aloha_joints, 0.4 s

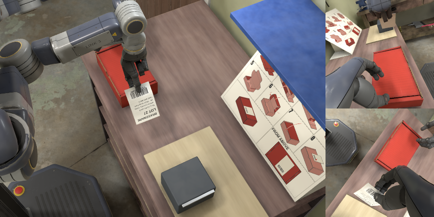R joints -69 79 75 78 -78 -102 -95, 441 -20 950, -2 -64 -77, 2 77 -64, 0, tips 15 42 123, 23 53 124, 6 52 124, -10 43 56, -22 42 51. L joints 48 61 -63 57 96 -97 -63, 494 247 874, -31 -16 -94, -28 96 -7, 40, tips 15 -20 124, 23 -75 126, 6 -75 126, -10 -40 66, -21 -39 60. Torso joints 559. Base. Camera 210 -648 1878, 24 48 -84, 90 -45 0
[0.829, 1.058, -1.099, 0.995, 1.681, -1.687, -1.092, 0.42, 0.015, -0.020, 0.124, 0.023, -0.075, 0.126, 0.006, -0.075, 0.126, -0.010, -0.040, 0.066, -0.021, -0.039, 0.060, -1.212, 1.371, 1.306, 1.366, -1.363, -1.778, -1.657, 0.00, 0.015, 0.042, 0.123, 0.023, 0.053, 0.124, 0.006, 0.052, 0.124, -0.010, 0.043, 0.056, -0.022, 0.042, 0.051, 0.559, 0.000, 0.000, 0.000]

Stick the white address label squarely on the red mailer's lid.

[0.829, 1.059, -1.098, 0.996, 1.681, -1.687, -1.091, 0.42, 0.015, -0.019, 0.125, 0.023, -0.075, 0.126, 0.006, -0.075, 0.126, -0.010, -0.040, 0.065, -0.021, -0.039, 0.060, -1.306, 1.348, 1.259, 1.285, -1.305, -1.771, -2.059, 0.00, 0.016, 0.055, 0.118, 0.022, 0.049, 0.122, 0.006, 0.046, 0.121, -0.010, 0.042, 0.056, -0.021, 0.041, 0.052, 0.559, 0.000, 0.000, 0.000]
